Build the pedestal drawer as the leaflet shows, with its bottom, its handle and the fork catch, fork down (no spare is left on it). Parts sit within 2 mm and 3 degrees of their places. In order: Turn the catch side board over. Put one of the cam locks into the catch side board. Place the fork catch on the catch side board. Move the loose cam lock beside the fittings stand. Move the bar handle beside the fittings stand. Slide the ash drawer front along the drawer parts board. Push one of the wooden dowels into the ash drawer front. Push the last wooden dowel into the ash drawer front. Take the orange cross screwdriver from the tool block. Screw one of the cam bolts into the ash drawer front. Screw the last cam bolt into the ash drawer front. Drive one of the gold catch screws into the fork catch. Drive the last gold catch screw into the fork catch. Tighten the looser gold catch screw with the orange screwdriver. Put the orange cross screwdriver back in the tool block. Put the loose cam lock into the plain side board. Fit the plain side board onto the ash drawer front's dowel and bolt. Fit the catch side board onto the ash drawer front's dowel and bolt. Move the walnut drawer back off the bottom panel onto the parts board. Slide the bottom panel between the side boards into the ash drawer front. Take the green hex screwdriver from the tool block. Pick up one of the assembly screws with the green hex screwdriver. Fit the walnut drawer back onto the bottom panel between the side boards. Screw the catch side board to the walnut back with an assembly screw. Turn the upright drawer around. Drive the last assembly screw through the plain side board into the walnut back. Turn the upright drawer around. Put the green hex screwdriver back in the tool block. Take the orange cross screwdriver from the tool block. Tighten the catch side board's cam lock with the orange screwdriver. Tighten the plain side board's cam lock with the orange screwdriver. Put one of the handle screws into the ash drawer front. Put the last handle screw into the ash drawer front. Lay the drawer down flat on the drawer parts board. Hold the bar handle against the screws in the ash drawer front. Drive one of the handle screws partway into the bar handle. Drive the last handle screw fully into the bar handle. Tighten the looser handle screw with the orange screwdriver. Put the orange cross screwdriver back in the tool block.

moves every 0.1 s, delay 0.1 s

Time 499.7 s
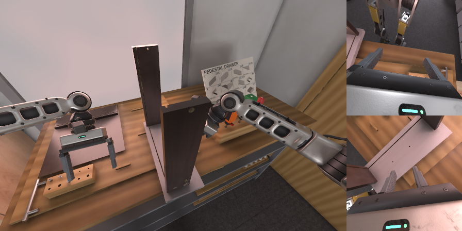C542 R517605337446584508515500599044e601569282 L441600296522574437406499467110e391542274

L502500500 B500500443
L501500500500501500500 B500500439
B500500442
B500500452
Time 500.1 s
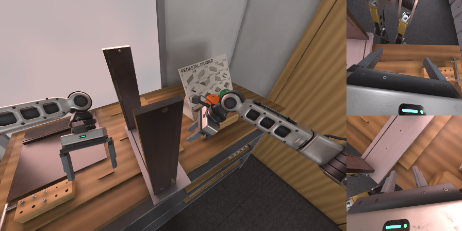C542 R517605337446584508515500599044e600569284 L441600295521574436405499468110e390542272

B500500468
B500500486
R498500500
hold
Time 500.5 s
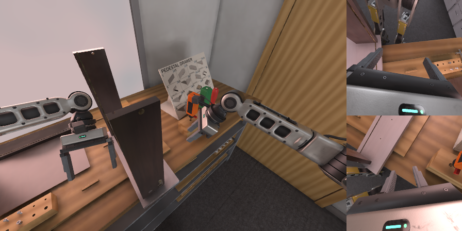C542 R517605337446584508515500599044e599569284 L441600295521574436405499468110e390542273

hold
L500500500
hold
hold
L494501503503500501460
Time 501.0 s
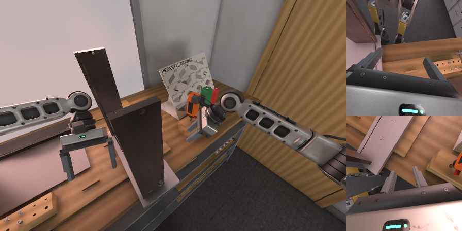C542 R517605337446584508515500599044e599569284 L441600295521574436405499468110e390542272

L487503507506499503460
L476504513510498505471
L467506517513497507500
L463507519515497509500
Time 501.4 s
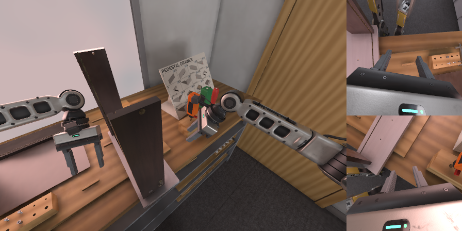C542 R517604337446584508515500599044e599569284 L433601300518582446406498466066e388541270

L462507520516498509500
L461506521517498509500
L461506521517497509500e489492483
L461506521516497509500
